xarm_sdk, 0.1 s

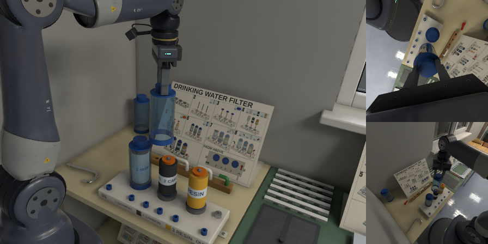R 446 -65 390, 0 1 -100, 73 68 0, 43. Base. Camera -217 -490 686, 79 42 -45, 50 -87 6
arm.set_servo_cartesian([446.0, -64.7, 389.6, 179.8, -0.4, 133.0])
arm.set_gripper_position(331)
base.move(0.0, 0.0, 0.0)

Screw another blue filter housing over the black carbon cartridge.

arm.set_servo_cartesian([441.7, -92.8, 374.3, 180.3, -0.2, 139.4])
arm.set_gripper_position(254)
base.move(0.0, 0.1, 0.0)
